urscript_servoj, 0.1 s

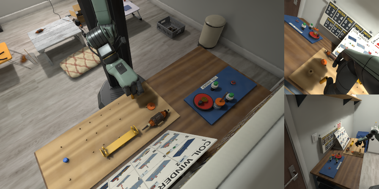R joints 5 -5 131 22 -89 -27, 494 56 90, 7 4 -100, 88 47 8, 24, tips 22 26 129, 22 87 130, 8 52 89, -13 48 79. Torso joints 697. Base. Camera 902 35 673, -54 9 -84, 23 97 -5
servoj([0.0924, -0.0899, 2.2786, 0.3755, -1.5562, -0.4651])
rq_move(201)
set_thumb([0.022, 0.026, 0.129])
set_index([0.022, 0.087, 0.130])
set_middle([0.008, 0.052, 0.089])
set_ring([-0.013, 0.048, 0.079])
set_torso([0.697])
set_base([0.000, 0.000, 0.0000])

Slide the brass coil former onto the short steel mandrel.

servoj([0.1068, -0.0960, 2.2753, 0.3765, -1.5572, -0.4809])
set_base([0.000, 0.000, -0.0001])
